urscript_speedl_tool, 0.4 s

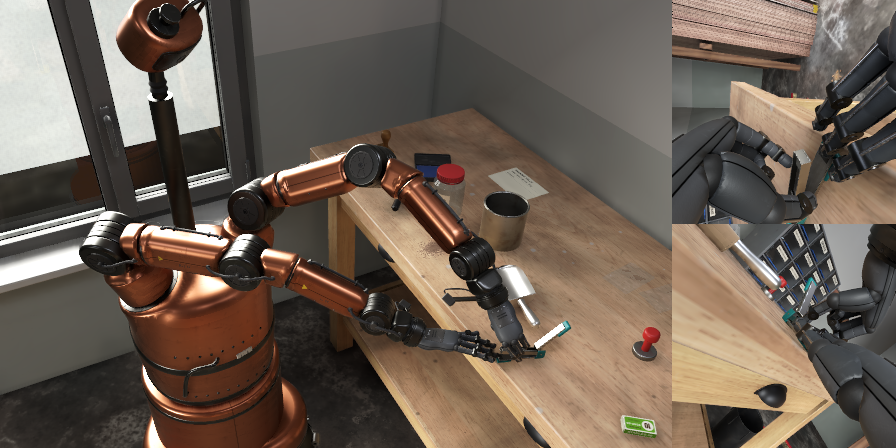R 269 1085 914, 50 86 -10, 81 -51 -28, 23, tips 47 87 63, 23 120 81, 4 125 90, -15 121 82. L 365 1015 883, 46 88 10, -18 -1 98, 17, tips 13 -19 104, 13 -60 105, 5 -36 62, -8 -34 55. Camera 1922, 0 61 79, 100 0 0

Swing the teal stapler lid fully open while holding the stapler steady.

speedl(in_tool([0.000, 0.000, 0.000, 0.00, 0.00, 0.00]), a=5) # right
rq_move(184) # right
set_thumb([0.000, 0.000, 0.000]) # right
set_index([0.000, 0.000, 0.000]) # right
set_middle([-0.002, 0.007, -0.006]) # right
set_ring([0.000, 0.000, 0.000]) # right
speedl(in_tool([-0.005, -0.002, 0.002, 0.02, 0.00, 0.04]), a=5) # left
rq_move(228) # left
set_thumb([0.000, -0.005, 0.000]) # left
set_index([0.000, 0.012, 0.000]) # left
set_middle([0.000, 0.000, 0.000]) # left
set_ring([0.000, 0.000, 0.000]) # left
